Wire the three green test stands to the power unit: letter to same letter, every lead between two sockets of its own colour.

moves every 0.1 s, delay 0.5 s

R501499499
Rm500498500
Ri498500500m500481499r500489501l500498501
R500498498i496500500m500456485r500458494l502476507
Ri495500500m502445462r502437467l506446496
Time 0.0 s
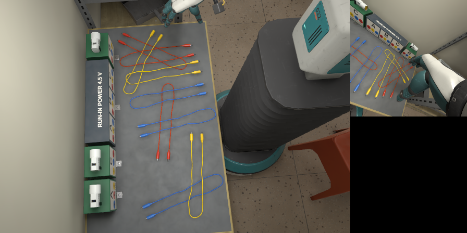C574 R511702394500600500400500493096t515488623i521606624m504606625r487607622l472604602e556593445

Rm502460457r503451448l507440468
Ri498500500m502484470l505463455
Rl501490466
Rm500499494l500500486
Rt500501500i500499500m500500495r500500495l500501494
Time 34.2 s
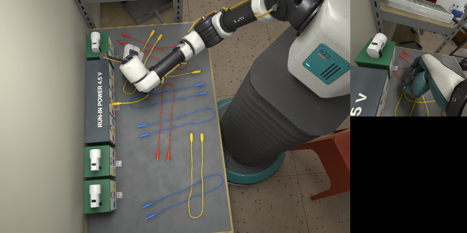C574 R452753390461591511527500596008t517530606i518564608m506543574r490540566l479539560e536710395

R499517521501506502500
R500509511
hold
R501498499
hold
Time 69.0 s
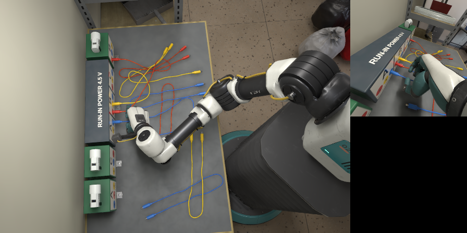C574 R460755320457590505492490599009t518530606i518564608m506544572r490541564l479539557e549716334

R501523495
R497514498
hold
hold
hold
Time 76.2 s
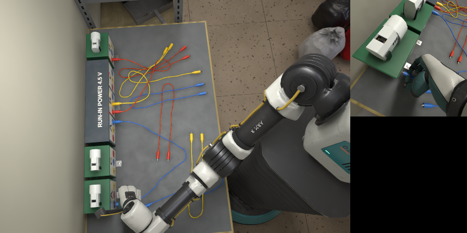C574 R453766244471589464488534593000t519536605i519556608m506545562r490543555l478542550e539706278

R494495497
R493495497
R492494496
R490493495
R488493494
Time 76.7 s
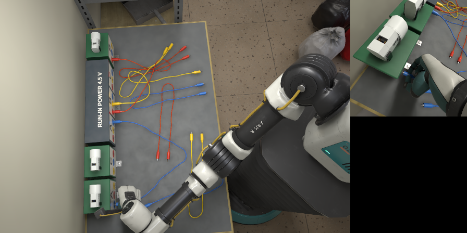C574 R453766244472589464488534593000t518537605i519556608m506545563r490543556l478542551e539706278

R488493494
R490493494
R490493494
R494494496
R501496499
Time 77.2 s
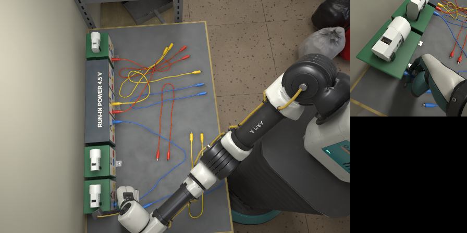C574 R451766244473589464489534593000t518537605i518557608m506545563r490543556l478542551e536703276

R504497501
R504497501500499500500
Rt503523483
R502497500t502520486i505479485m500500499
Rt501516489i504483488
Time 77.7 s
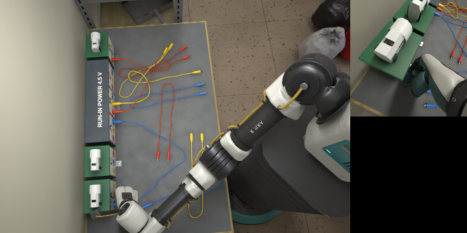C574 R451765244472589464489534593000t517538605i518557608m506545563r490543556l478542551e536703276

Rt501512493i503487492
Rt500504498i501495498m500500501
R503498500t500499500i500501500m500500501
R504498500t500497500i500503500
Rt500495500i499504499
R504497500t499494500i499506499m500499505r500498504l500498503
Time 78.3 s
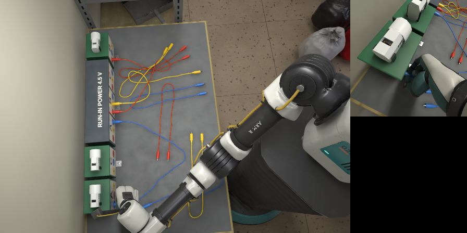C574 R452765244472589464488534593000t518537606i518557608m506545562r490543556l478542551e538705277

R505494501t499497500m500499506r500499504l501497505
R509488503i500502500m500500506r500498507l501498506
R513483506m500500506r500500504
R519478508500498500500m500500505r500501503l501500504
R525478511501494500500r500500502l500500502
